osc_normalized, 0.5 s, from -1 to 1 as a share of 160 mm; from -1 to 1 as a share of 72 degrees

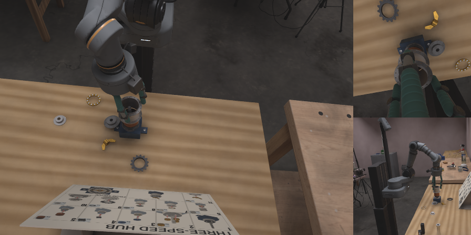R 449 84 150, -8 14 -99, 44 -88 -16, 71. Base. Camera 868 162 795, -52 9 -85, -3 99 12

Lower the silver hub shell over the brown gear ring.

[-0.001, -0.001, -0.227, 0.000, 0.000, 0.000, -0.08, 0.000, 0.000, 0.000]
